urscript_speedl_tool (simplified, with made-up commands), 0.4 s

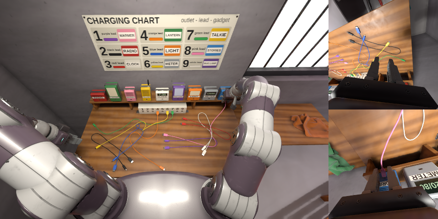R 404 666 593, 3 93 38, -100 0 8, 25. L -419 596 282, 20 95 24, -87 6 49, 26. Base. Head 0 52. Camera 1623, 0 79 61, 100 0 0

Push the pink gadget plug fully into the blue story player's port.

right: speedl(in_tool([0.000, 0.000, 0.001, 0.00, 0.00, 0.00]), a=5)
right: rq_move(255)
left: speedl(in_tool([0.000, 0.000, 0.000, 0.00, 0.00, 0.00]), a=5)
left: rq_move(185)
set_base([0.000, 0.000, 0.000])
set_head([0.00, 0.00])
